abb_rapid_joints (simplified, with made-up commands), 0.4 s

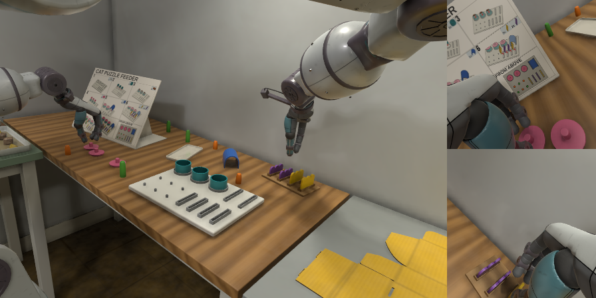R joints 93 57 -112 99 45 -40 64, 722 -322 138, 1 0 -100, 100 6 1, 18, tips 21 39 153, 34 77 155, 9 78 154. L joints -1 40 3 113 33 -63 12, 533 420 52, 1 0 -100, -100 3 -1, 22, tips 22 -37 153, 34 -79 155, 9 -79 155. Torso joints 561. Base. Camera -222 -571 473, 83 44 -35, 49 -87 8
T_ROB_R: MoveAbsJ [93.4,57.4,-112.1,98.6,45.4,-40.0,63.7], v10, fine, tool0;
T_ROB_R: g_MoveTo 18.2;
T_ROB_R: Set_thumb [21.1,38.9,152.8];
T_ROB_R: Set_index [33.7,77.4,154.8];
T_ROB_R: Set_middle [9.3,77.5,154.3];
T_ROB_L: MoveAbsJ [-1.5,40.2,2.6,113.1,33.1,-62.5,12.2], v10, fine, tool0;
T_ROB_L: g_MoveTo 21.7;
T_ROB_L: Set_thumb [21.7,-36.8,153.2];
T_ROB_L: Set_index [34.1,-79.0,154.8];
T_ROB_L: Set_middle [8.7,-78.8,154.7];
Set_torso [561.1];
Set_base [0.0,0.0,0.0];

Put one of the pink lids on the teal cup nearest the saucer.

T_ROB_R: g_MoveTo 18.1;
T_ROB_R: Set_thumb [21.1,38.8,152.8];
T_ROB_R: Set_index [33.7,77.4,155.1];
T_ROB_R: Set_middle [9.4,77.6,154.3];
T_ROB_L: MoveAbsJ [-1.2,39.6,2.0,112.3,31.9,-62.4,12.5], v30, fine, tool0;
T_ROB_L: g_MoveTo 21.6;
T_ROB_L: Set_thumb [21.8,-36.9,152.6];
T_ROB_L: Set_index [34.4,-79.1,155.1];
T_ROB_L: Set_middle [8.7,-78.9,154.7];
Set_base [-0.1,0.0,0.0];
